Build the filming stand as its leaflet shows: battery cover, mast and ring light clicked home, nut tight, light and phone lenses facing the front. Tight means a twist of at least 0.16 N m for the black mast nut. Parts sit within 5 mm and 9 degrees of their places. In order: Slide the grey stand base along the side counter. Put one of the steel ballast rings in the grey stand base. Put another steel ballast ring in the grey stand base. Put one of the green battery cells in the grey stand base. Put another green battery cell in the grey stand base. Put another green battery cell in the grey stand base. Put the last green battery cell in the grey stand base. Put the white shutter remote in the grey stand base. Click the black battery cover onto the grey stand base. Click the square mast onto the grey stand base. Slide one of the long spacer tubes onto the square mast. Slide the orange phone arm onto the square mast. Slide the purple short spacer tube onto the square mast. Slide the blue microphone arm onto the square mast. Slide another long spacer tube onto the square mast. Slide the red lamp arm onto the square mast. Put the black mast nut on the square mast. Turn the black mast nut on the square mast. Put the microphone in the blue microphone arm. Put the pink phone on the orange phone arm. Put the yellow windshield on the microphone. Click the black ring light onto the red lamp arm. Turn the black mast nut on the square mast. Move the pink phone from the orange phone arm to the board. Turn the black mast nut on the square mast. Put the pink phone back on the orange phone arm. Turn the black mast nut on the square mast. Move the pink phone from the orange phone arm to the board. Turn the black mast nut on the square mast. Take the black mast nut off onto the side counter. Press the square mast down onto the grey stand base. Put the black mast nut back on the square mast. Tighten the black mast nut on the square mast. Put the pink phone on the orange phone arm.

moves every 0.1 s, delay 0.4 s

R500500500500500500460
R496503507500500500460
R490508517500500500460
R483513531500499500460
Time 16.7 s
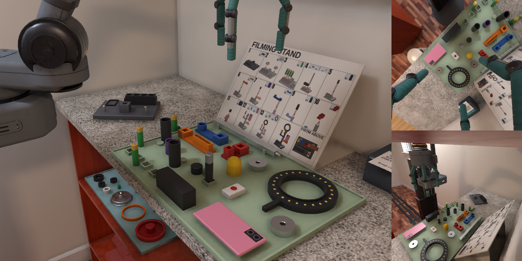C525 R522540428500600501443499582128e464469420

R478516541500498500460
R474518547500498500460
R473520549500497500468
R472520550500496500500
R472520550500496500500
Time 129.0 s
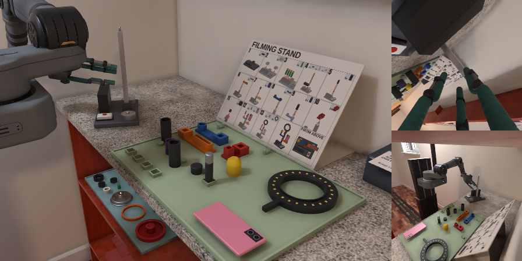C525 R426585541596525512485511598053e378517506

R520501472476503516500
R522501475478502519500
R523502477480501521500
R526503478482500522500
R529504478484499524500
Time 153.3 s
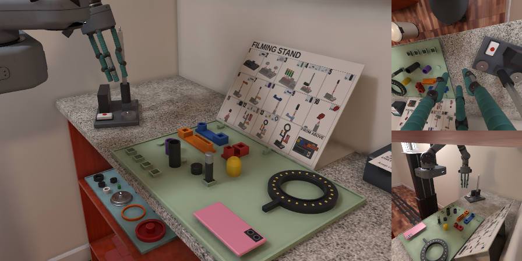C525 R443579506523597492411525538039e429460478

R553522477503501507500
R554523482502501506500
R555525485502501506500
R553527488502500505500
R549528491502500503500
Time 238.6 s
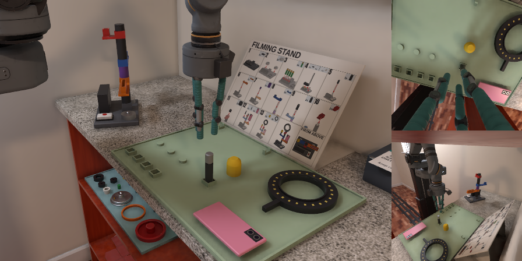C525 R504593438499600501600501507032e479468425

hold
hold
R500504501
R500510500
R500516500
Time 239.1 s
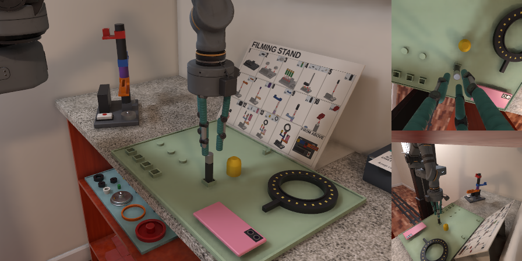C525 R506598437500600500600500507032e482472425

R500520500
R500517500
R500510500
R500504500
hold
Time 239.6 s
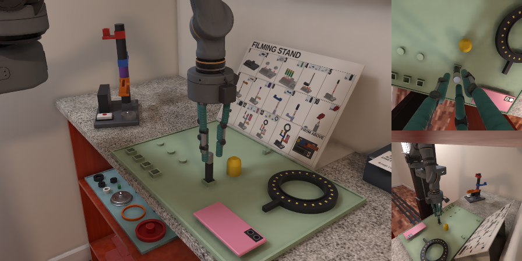C525 R506604437499600500600501507032e484477426

hold
R500500500500500499481
hold
hold
hold
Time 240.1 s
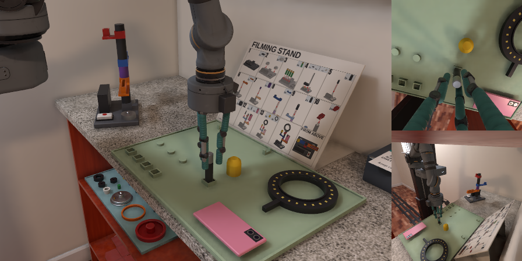C525 R506607437500600500600500507032e485479427

hold
hold
R500499500
R500496500
R500492500
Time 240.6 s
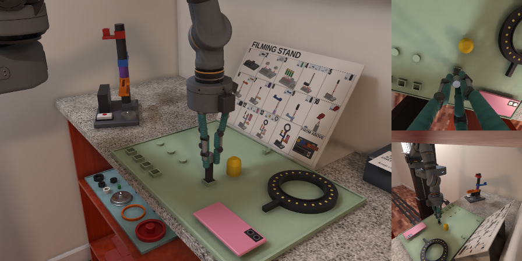C525 R506607437500600500600500507020e485479427

R500486500e494490497
R500481500e492487496
R500482500e491488495
R500488500e495493497
R500494500
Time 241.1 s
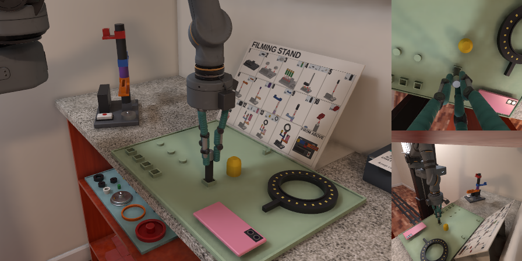C525 R506603437501600500600499507019e483476426

hold
hold
hold
R500488504
R501475511
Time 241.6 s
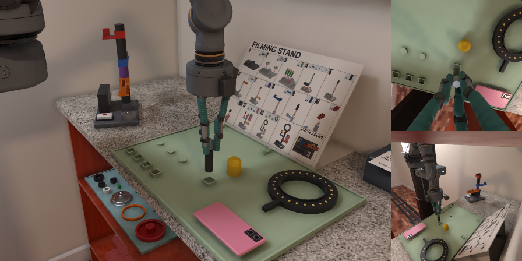C525 R506598437500600500600500507019e481472425

R500467524500499501500
R499466537499498501500
R498468548499497500500
R497473554500497500500
R494477555500497501500
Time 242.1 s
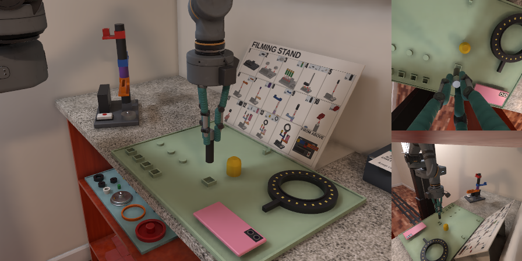C525 R506589442500600501600500508019e477466426

R491479556500496500500
R488482556500496500500
R486483557500496500500
R484484556500496500500
R482485556500496500500e488505531
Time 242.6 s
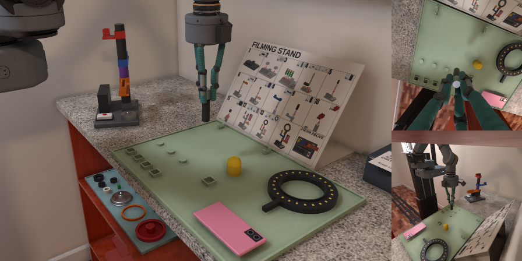C525 R503574470500600500599500514019e471459442

R480487555501496500500e488505531
R478488554501496500500e488503533
R475488554500496500500e486504533
R473488553500495500500
R471489552500495500500
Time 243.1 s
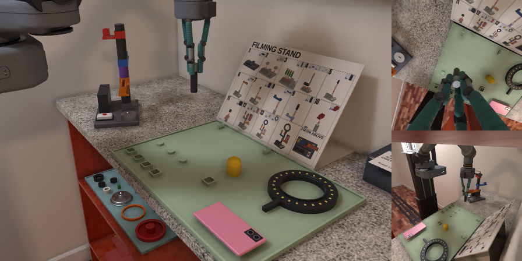C525 R494566500500600499598501521019e465460460

R470489551501496500500
R467491549501496500500
R465491548500496500500
R463491547500496499500
R462492546500496499500
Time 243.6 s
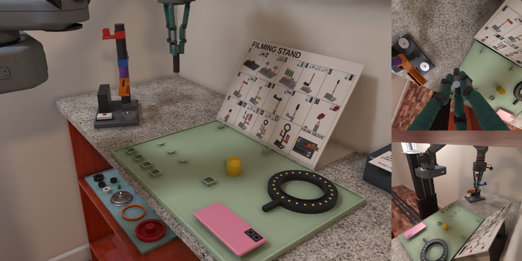C525 R479559528499600499596501529019e457463480

R460492544501496500500
R458492543501496500500
R456493541501497500500
R455494539500497500500
R456497534
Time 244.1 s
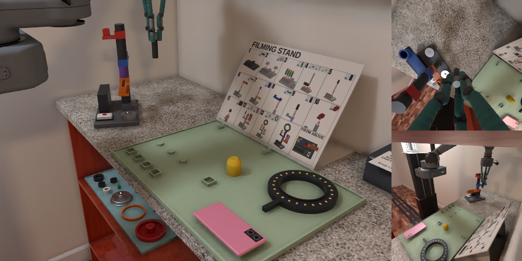C525 R459555554499600499593501536019e445468499

R460499529501498499500
R471504519
R484508509
R495506503
R499502501500500501500
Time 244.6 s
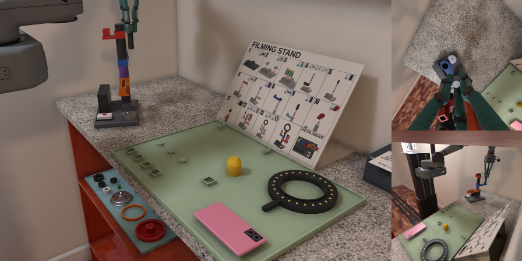C525 R435552573500600499591501541019e430474516

hold
hold
hold
hold
R501501499500501500500
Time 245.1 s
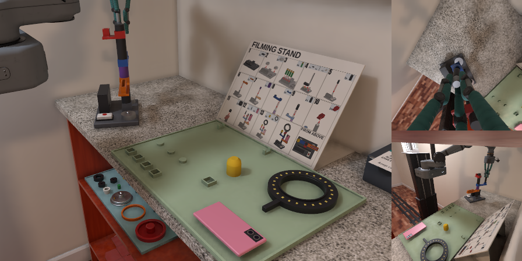C525 R431555576499600499591501541019e427476518

R501503499
R500504499
R500504499
R500505500
R500505500
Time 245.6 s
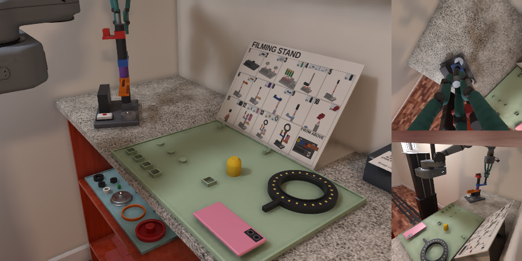C525 R431555575499600499592501540019e427477518

hold
hold
hold
R500504500
R500508500e502507499
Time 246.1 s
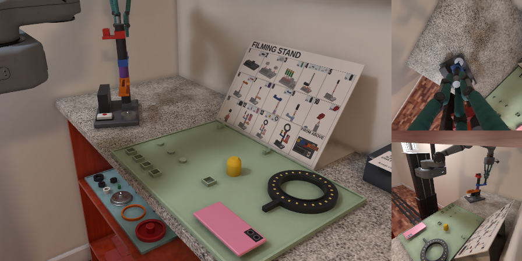C525 R431557575499600499592501540019e427477518

R500508500
R500505500
hold
R500501499
hold
hold
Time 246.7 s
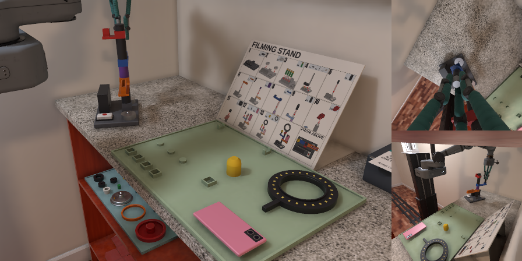C525 R431560575499600499592501540019e428480518

R500500500500500500512
hold
hold
hold
hold
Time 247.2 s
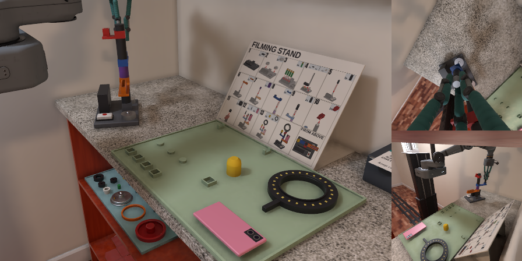C525 R431561575499600499592501540019e428480518

hold
R500498500
R500487501
R500474501
R500466500
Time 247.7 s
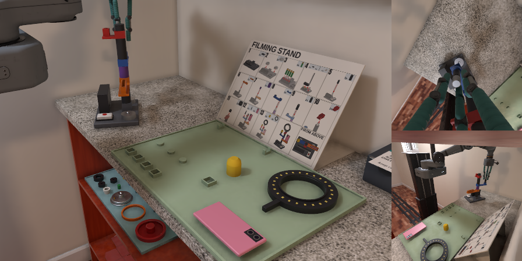C525 R431561575499600499592501540032e428480518

R501463498500500500540
R506462489500500500540
R512464477500499499540
R520474461500497500540
R525485449499494500540
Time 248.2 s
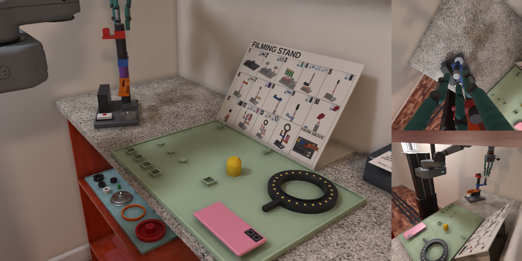C525 R431545575499600500592501540036e427473517

R527495444499492500540
R526501444499491501540
R526506444499491501540
R526508444499491501500
R526510444499490500500
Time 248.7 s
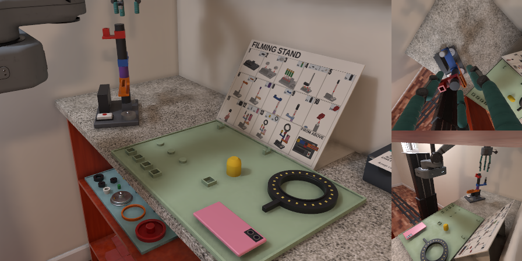C525 R442535554500600500588499547074e435457496

R526512445499489500500
R525514446499489501500e513493459
R525515446499489501500e512494460
R526516446499488500500e511496464
R526516447499488500500
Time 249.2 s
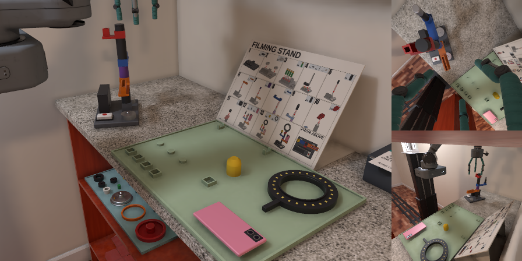C525 R456540524500600500578499563114e443448470

R525518447499488500500
R525519447500488500500
R525520447500488500500
R525520447499488500500
R525521448499488500500
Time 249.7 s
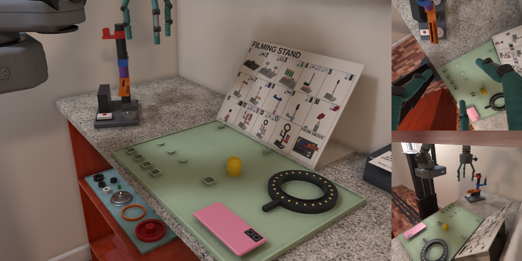C525 R470549495500600500561500579114e449445450

R525522448500488500500
R525523448500488500500
R525524448500488500500
R524524449499488500500
R524525449499488499500
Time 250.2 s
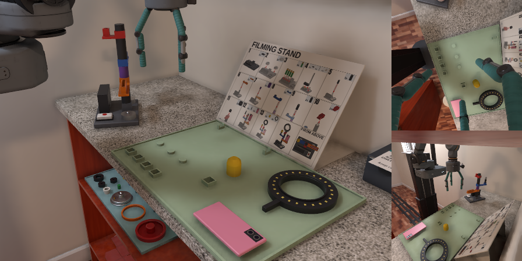C525 R483561467500600501541500591114e455446435

R524526450500489499500
R523527450500489499500e521520472
R524527450500489499500
R524528450500490499500
R523530451499491499500
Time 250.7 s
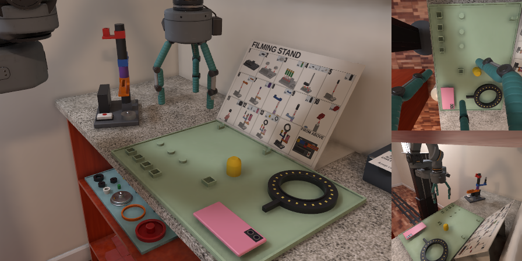C525 R496575439499600501520499598114e468452423

R523531453499491499500
R523532453500491499500
R522533454500493499500
R520535459499495499500
R517535466499496499500
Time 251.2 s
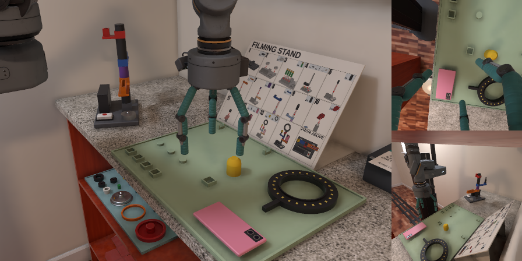C525 R509591413499600501501499600114e480466407

R511530478
R506522489
R503511497
hold
hold
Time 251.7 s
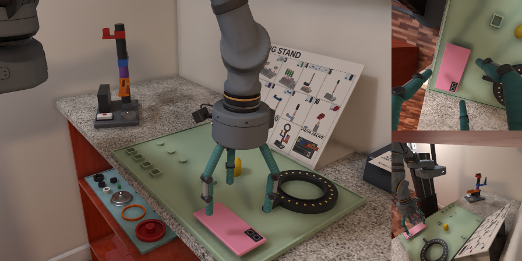C525 R519610392499600501491499600114e490484393

R500500501
R500501500
R500505500
R500510501
R500516501
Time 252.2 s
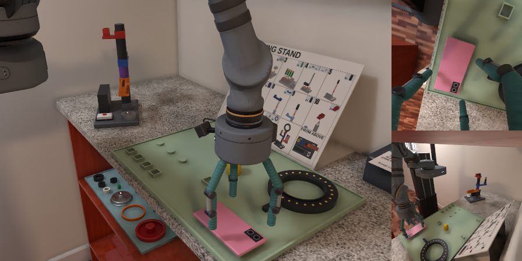C525 R519612392500600500492500600114e491486393

R500518501
R500515500
R500510500
hold
hold
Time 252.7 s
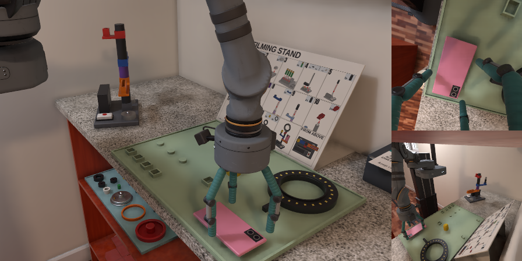C525 R519618392500600500492500600114e493492393

hold
R500500500500500500479
hold
hold
hold
hold
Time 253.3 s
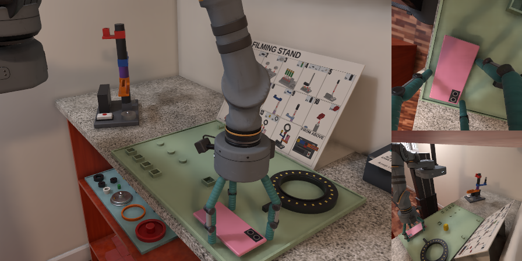C525 R519621392500600500492500600114e494494393

hold
hold
hold
hold
R500496500
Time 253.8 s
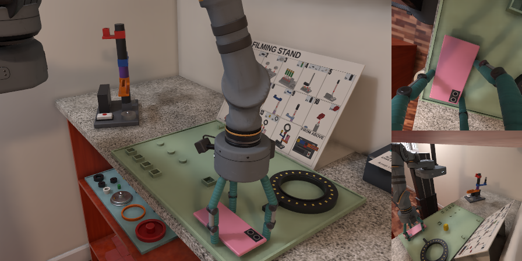C525 R519621392500600500492500600101e494494393

R500492500
R500485500
R499481500
R500482500e492487499
R500487500
hold
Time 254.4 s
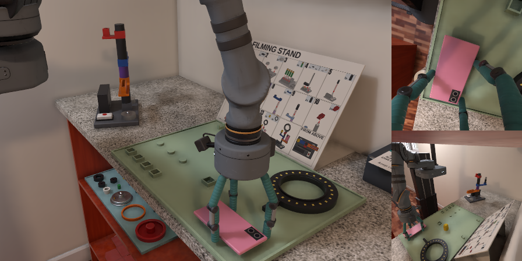C525 R519618392500600500492500600100e493491393

R500498500
hold
hold
R497486503
R494472509499499502500
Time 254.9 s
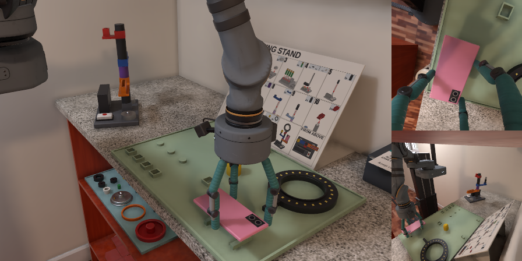C525 R519612392500600500492500600100e490487393

R486463521498496506500
R478462533496492511500
R472465542493489514500
R469470546489488516500
R467474548485486515500
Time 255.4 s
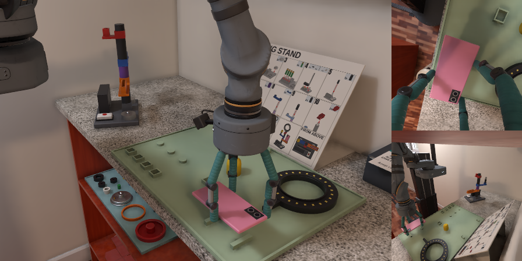C525 R517604394498600500490500600100e488478396

R466476549481485514500
R466479548477484510500
R468480548475483506500
R469482546474483501500e476512585
R471483544474482497500e467515582
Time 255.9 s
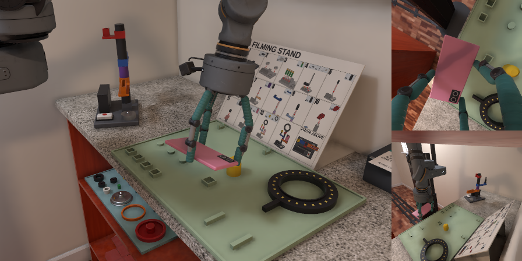C525 R499586420475593475465516592100e486469427

R473485542476481492500
R475486541478481488500
R476487539481481484500
R478488539484481482500
R479488538487481481500
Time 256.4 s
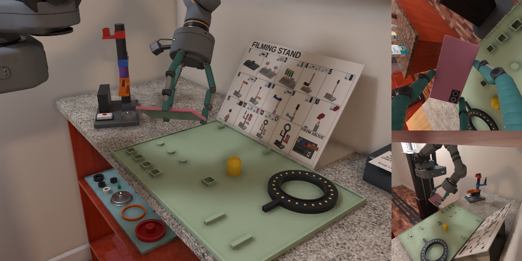C525 R485577442488573433442549565100e471474471

R479489537490480479500
R480490537493479478500
R480490538496479478500
R479491538499479478500
R480491537501478478500
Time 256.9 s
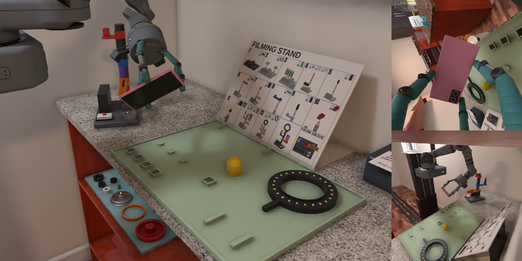C525 R473570463535545418449582524100e440485501

R480492538504478479500
R479492539507477480500e448522500
R478492539509477481500
R477493539510477482500
R476493541511477484500
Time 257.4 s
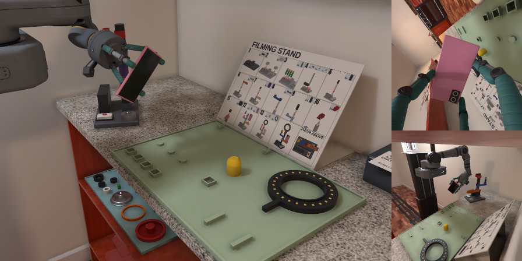C525 R462565484578518440483598507100e407497511

R475494544513476486500
R474495546515475487500
R472497546515476489500
R472502546513479492500
R474507544510484494500
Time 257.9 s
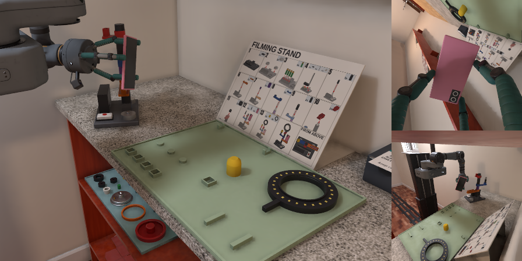C525 R450561506598495480510596525100e383509509

R482513531505491497500
R491516516501496499500
R498511505
hold
hold
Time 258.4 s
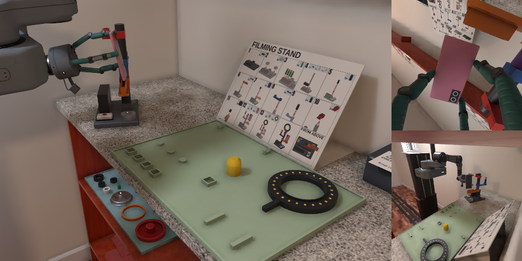C525 R435562530597479513511585552100e371521511

hold
R500502500500501500500
R501503499
R501503499
R501503499
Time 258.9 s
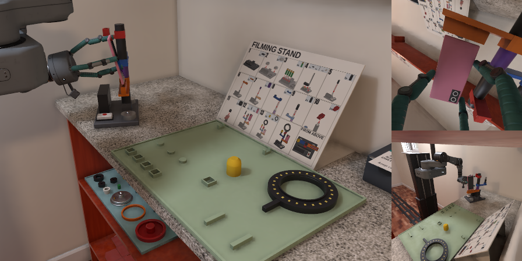C525 R434566532597479515510585552100e371524511

R499502500
R497501501
R497501501
R498501501499500502500e501499497
R503501501499500506500e507488494
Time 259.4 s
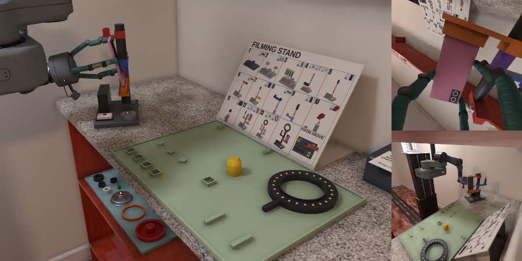C525 R434568532597479514511585552100e371526511

R509502501499500511500
R512504501499499514500
R512505500500500513500
R507503500500501508500
hold
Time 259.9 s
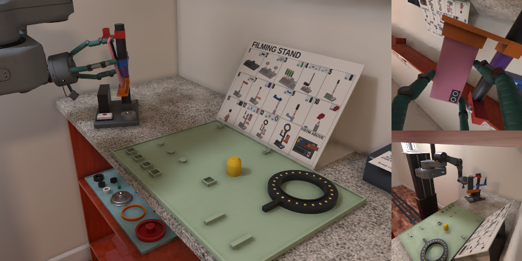C525 R434568532598485514506586551100e373521509

hold
R500499500
hold
R500503499
R499507500
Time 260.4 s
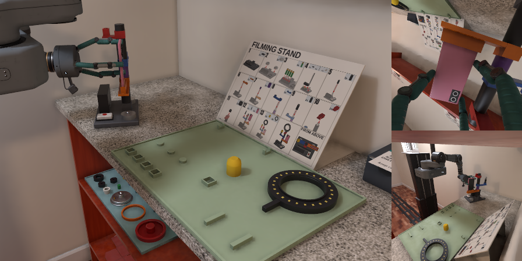C525 R438570532599501514492586550100e377514507

R499507500
R500505500499499500500
hold
hold
hold
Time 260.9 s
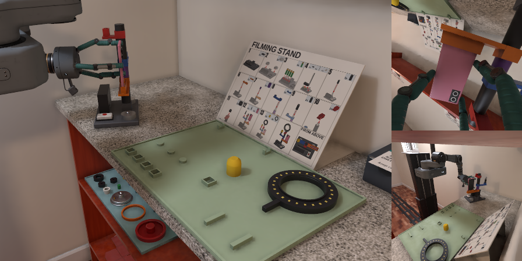C525 R438572532599500514493586550100e377517507

hold
R500501501500500500512
hold
hold
hold
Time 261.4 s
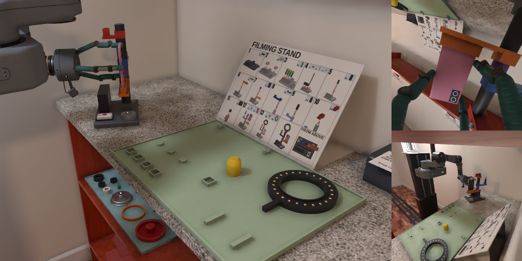C525 R438573532599500515492586550100e377517507

hold
hold
R493500498
R480500495
R470501484498503502460
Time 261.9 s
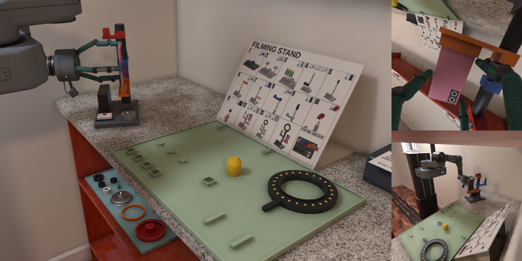C525 R438573533599500515492586550112e377517507

R469503466494509504460
R480505451490515508460
R497508442487520512460
R511509440486523515460
R520509444487524517462
